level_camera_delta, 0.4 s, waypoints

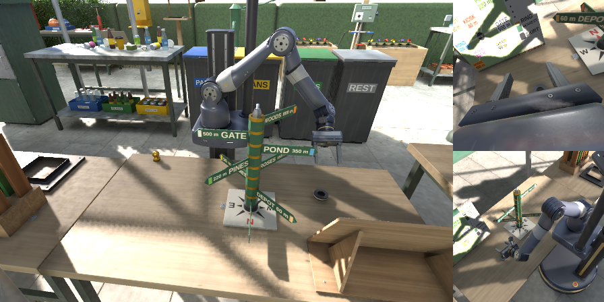R 391 543 782, -10 55 -83, -98 8 18, 72. Base. Camera 729, 0 54 84, 100 0 0

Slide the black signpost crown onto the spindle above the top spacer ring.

R508612517514481507500 B500500500
